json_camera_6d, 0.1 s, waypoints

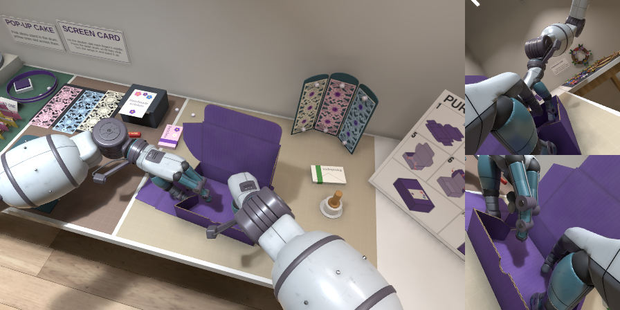R 24 136 819, 3 54 84, -16 -83 53, 25, tips 21 27 153, 22 89 155, 9 54 93. L -92 107 798, 57 68 46, -73 17 66, 35, tips 21 -20 154, 22 -96 155, 9 -55 93. Base. Camera 745, 3 -63 -77
{"right": {"position": [0.024, 0.136, 0.819], "rotation": [-0.986, 0.152, -0.063, -0.162, -0.830, 0.533], "gripper": 0.025, "thumb": [0.021, 0.027, 0.153], "index": [0.022, 0.089, 0.155], "middle": [0.009, 0.054, 0.093]}, "left": {"position": [-0.092, 0.107, 0.798], "rotation": [-0.375, 0.714, -0.591, -0.728, 0.168, 0.665], "gripper": 0.035, "thumb": [0.021, -0.020, 0.154], "index": [0.022, -0.096, 0.155], "middle": [0.009, -0.055, 0.093]}, "base": [0.000, 0.000, 0.000]}

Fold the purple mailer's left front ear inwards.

{"right": {"position": [0.023, 0.143, 0.830], "rotation": [-0.987, 0.146, -0.062, -0.157, -0.842, 0.516], "gripper": 0.025, "thumb": [0.026, 0.026, 0.154], "index": [0.022, 0.089, 0.154], "middle": [0.009, 0.054, 0.093]}, "left": {"position": [-0.076, 0.137, 0.776], "rotation": [-0.370, 0.716, -0.592, -0.732, 0.167, 0.660], "gripper": 0.035, "thumb": [0.021, -0.020, 0.153], "index": [0.021, -0.095, 0.155], "middle": [0.009, -0.055, 0.092]}, "base": [0.000, 0.000, -0.001]}
